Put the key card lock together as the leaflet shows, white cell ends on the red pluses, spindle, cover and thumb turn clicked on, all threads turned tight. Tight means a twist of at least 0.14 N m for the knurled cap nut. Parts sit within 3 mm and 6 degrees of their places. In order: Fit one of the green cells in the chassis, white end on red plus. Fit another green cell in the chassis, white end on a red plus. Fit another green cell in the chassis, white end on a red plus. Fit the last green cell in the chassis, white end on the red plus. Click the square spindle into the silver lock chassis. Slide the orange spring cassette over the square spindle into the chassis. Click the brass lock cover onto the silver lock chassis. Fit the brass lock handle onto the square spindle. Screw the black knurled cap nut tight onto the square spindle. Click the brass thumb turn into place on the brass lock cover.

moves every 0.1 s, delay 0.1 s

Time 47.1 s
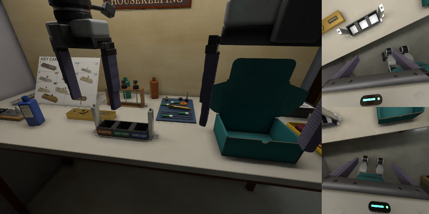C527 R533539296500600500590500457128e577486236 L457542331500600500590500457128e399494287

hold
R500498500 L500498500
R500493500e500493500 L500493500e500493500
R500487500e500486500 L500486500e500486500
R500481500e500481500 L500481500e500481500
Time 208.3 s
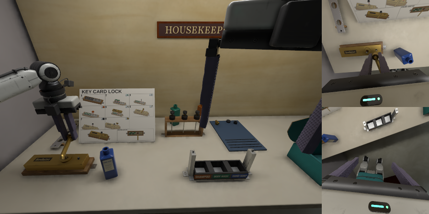C527 R534540296500600500590500457128e578487237 L407597361500600500600500505023e377545293

L476524496500515501500
L484523497500511500500
L492518499500505500500
L497509499500502500500
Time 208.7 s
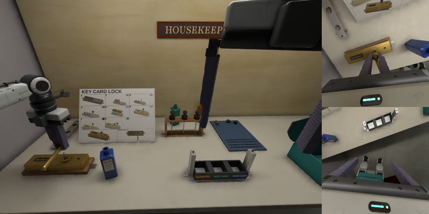C527 R534540296500600500590500457128e578487237 L397607359500600500599500484023e374548288

L499502500
hold
hold
hold
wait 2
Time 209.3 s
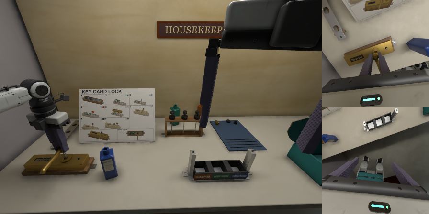C527 R534540296500600500590500457128e578487237 L396610359500600500598500482023e374548287

hold
hold
L501500500
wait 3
L501505500
L502512500501500500500
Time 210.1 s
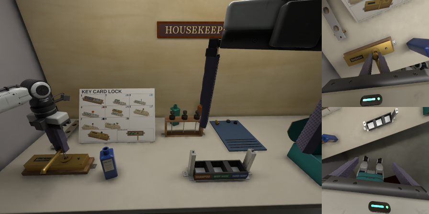C527 R534540296500600500590500457128e578487237 L396610359500600500598500482023e374548288

L502515500
L500516499
L500516499
L501515501
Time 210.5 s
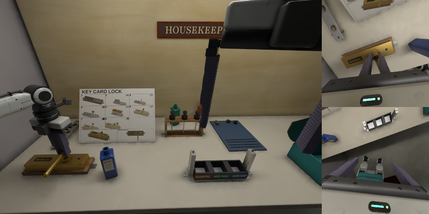C527 R534540296500600500590500457128e578487237 L397615359500600501598501482023e373549287

L501508501
L501502500
hold
hold
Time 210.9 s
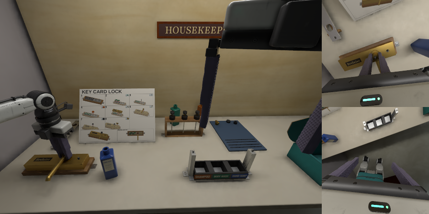C527 R534540296500600500590500457128e578487237 L397619359500600501598500482023e373549287

L501501500500500500511
hold
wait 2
L500501500
hold
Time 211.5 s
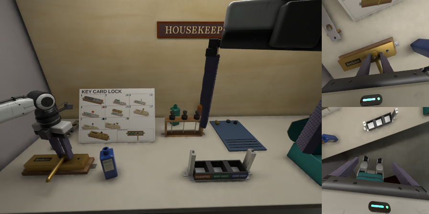C527 R534540296500600500590500457128e578487237 L397620359500600501598500482034e373549287

L499494500
L500484500
L501473500500497500508
L502465500499493500500
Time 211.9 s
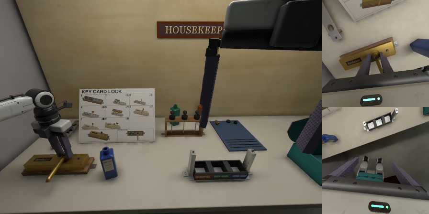C527 R534540296500600500590500457128e578487237 L397617359500600501598500482034e373549287

L504463499499489500500
L506467499499485500500
L507472500500482500500
L507475500500481500500
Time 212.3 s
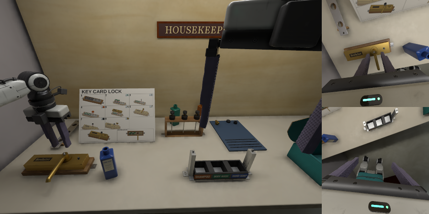C527 R534540296500600500590500457128e578487237 L398601359500600500600500498042e374547289

L507476500499482500500
L507477500499482500500
L507480500500483500500
L506481500500484500500
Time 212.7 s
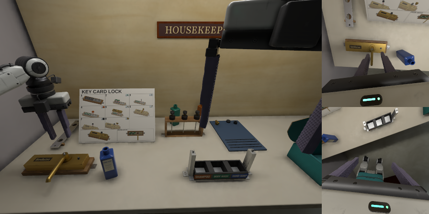C527 R534540296500600500590500457128e578487237 L402591359500600500596500526042e376545292

L505484500500486500500
L504489500500490500500
L502494500500494500500
L501497500
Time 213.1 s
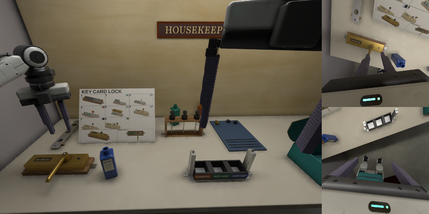C527 R534540296500600500590500457128e578487237 L404584359500600500589500546042e377544294

hold
hold
hold
B504500495
B509500485
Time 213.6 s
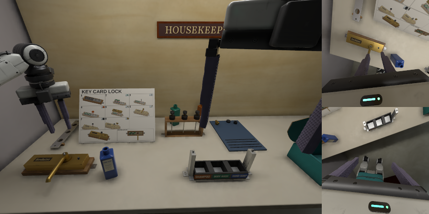C527 R534540296500600500590500457128e578487237 L404583359500600500588500548042e378544294

B516500474
R502501501 L502501502 B522499465
B528499456
B533498447
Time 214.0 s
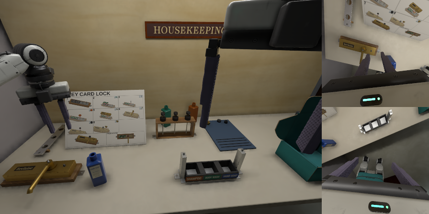C527 R534540296500600500590500457128e578487237 L404583359500600501588500548042e378544294

L501500501 B537498440
L502500501 B541498434
R501500500 B544497428
R501500500 B547496424
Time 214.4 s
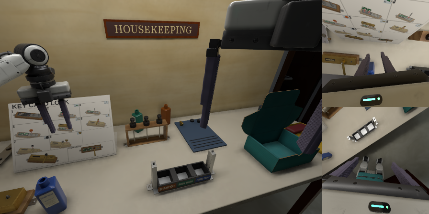C527 R534540296500600500590500457128e578487237 L404583359500600500588500548042e378544295

B548496422
B549497421
B548497422
B547497424
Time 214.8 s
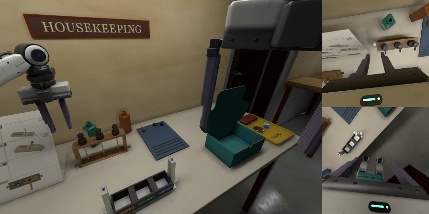C527 R534540296500600500590500457128e578487236 L405583359500600500588500548042e378544294

B545497426
B543497431
B539497437
B535498444
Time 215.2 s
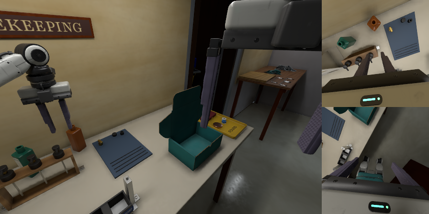C527 R534540296500600500590500457128e578487236 L404583359500600500588500548042e378544294

B530499451
L499499499 B524499460
B518499470
R499499499 L499499498 B512500481
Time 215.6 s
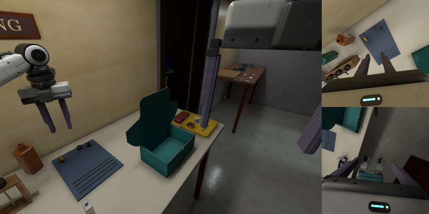C527 R534540296500600500590500457128e578487236 L404583359500600500588501548042e378544294

B506500491
R498500500 L497500499
L498500499
hold
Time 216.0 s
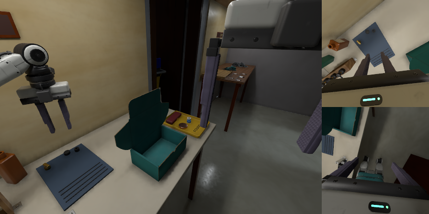C527 R534540296500600500590500457128e578487237 L404583359500600500588500548042e378544294

R500500500
hold
hold
L497505503500496500500
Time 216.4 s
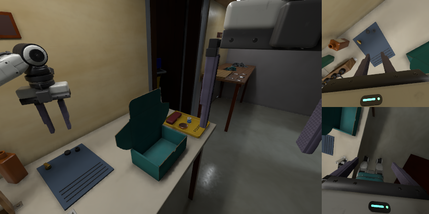C527 R534540296500600500590500457128e578487237 L404583359500600500588500548042e378544294

L493512506500491500500
L489518509500487500500
L487522512500484500500
L486524513500482500500
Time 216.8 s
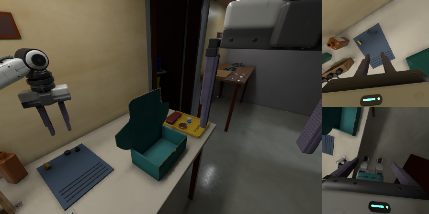C527 R534540296500600500590500457128e578487237 L401588361500600500582500558042e377544294

L486525513500482500500
L486524513500482500500
L486524512501482500500
L486524512501482500500
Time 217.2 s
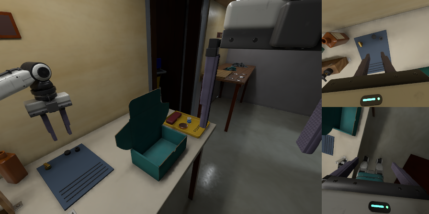C527 R534540296500600500590500457128e578487237 L395598367500600499563500578042e379545295

L486524513500482500500
L486525513500482500500
L486527513501482500500
L487529512501483500500
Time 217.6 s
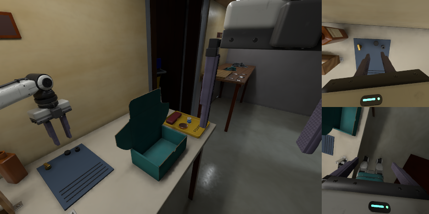C527 R534540296500600500590500457128e578487237 L389609372500600499539500592042e381547298

L489531511500485501500
L492528507500490501500
L496521504501496500500
L499510501501499500500
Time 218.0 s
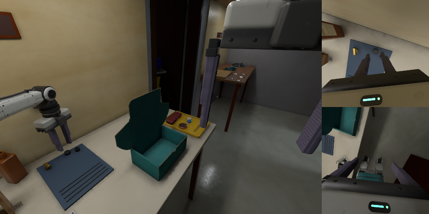C527 R534540296500600500590500457128e578487237 L384622377500600499518501598042e384549302

L500503500
hold
hold
hold
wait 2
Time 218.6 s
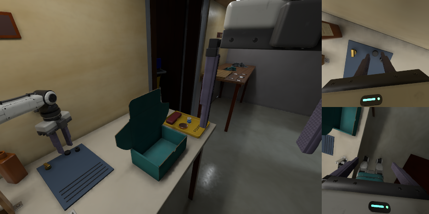C527 R534540296500600500590500457128e578487237 L384625377500600500517500598042e384550302

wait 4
L499507499
L499515499
L499517500
L500514501
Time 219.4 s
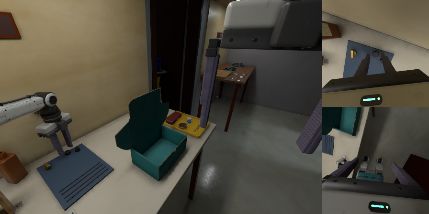C527 R534540296500600500590500457128e578487237 L384628377500600500517500598042e384550302

L500509500
hold
hold
L500499500500500500477
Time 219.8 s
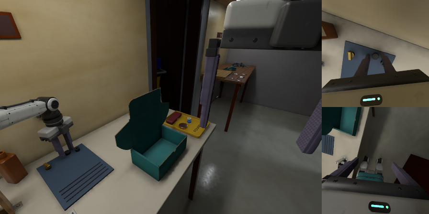C527 R534540296500600500590500457128e578487237 L384632377500600500517500598042e385551303

hold
L500500500
hold
hold
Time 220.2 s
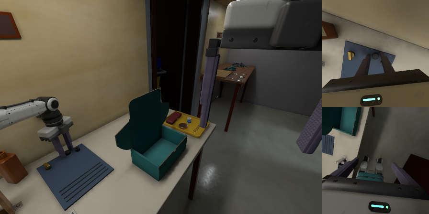C527 R534540296500600500590500457128e578487237 L384632377500600500517500598027e385551303

hold
L500498500
L501488499500499500500
L503476497500497500500
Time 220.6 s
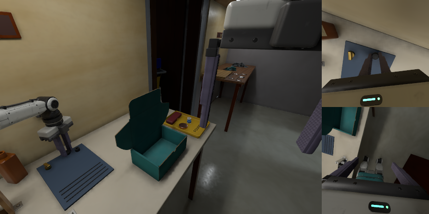C527 R534540296500600500590500457128e578487237 L384631377500600500517500598025e385551303

L509463492500493500500
L515456487500488500500
L519453484500485500500
L521454481499484499500
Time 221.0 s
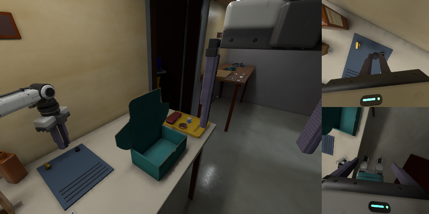C527 R534540296500600500590500457128e578487237 L388615373500600501504499600025e381548298

L522455480499483499500
L523457480499482500500
L522458481499482500500
L520462482499484499500
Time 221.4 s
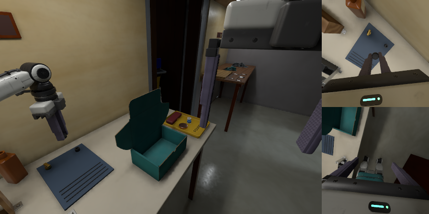C527 R534540296500600500590500457128e578487237 L398595364499600501478499598025e377546294

L516471486499488499500
L511481491499492500500
L506490496499496500500
hold
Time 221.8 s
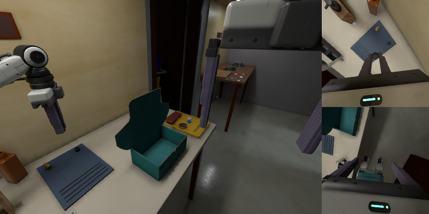C527 R534540296500600500590500457128e578487237 L404584359500600500462499593025e378545294

hold
hold
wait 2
B497500505
B493500514
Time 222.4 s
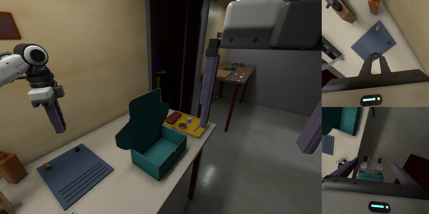C527 R534540296500600500590500457128e578487237 L404583359500600500462500593025e378545295

B488500524
L498500498 B484499534
R499500500 B480499543
R499500500 B476499551
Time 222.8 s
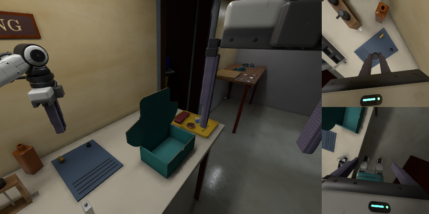C527 R534540296500600500590500457128e578487237 L404584359500600500462500593025e378545294

L499500500 B472499558
L498500499500499500500 B469498564
B466498570
B464498574
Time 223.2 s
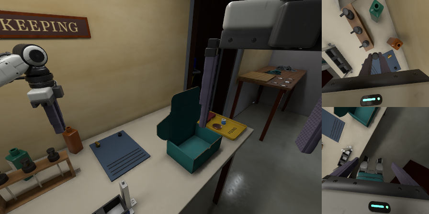C527 R534540296500600500590500457128e578487237 L403584358500600500462500592025e378545294

B463497578
B463497579
B462497580
R500500500 B462497579
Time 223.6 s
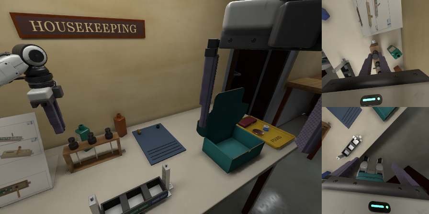C527 R534540296500600500590500457128e578487237 L403584358500600500461500592025e378545294

B463497578
B465498574
B467498570
B469498564
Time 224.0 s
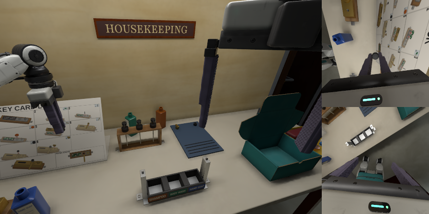C527 R534540296500600500590500457128e578487237 L403584358500600500461500592025e378545294

B472498558
B476499550
R501500500 L501500501 B481499542
B485499533
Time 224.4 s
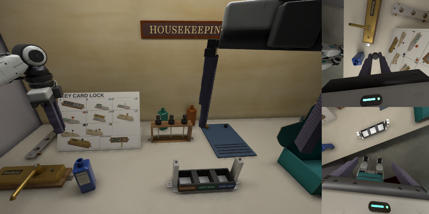C527 R534540296500600500590500457128e578487237 L403583359500600500461500592025e378545294

L502500501 B489500524
R502500500 B493500514
L502500501
hold
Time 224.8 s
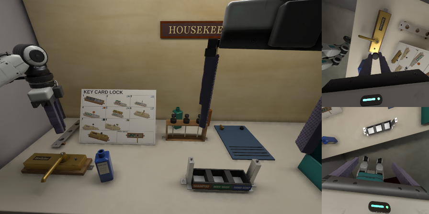C527 R534540296500600500590500457128e578487237 L404583359500600500461500592025e378545295

L501500501
hold
hold
hold
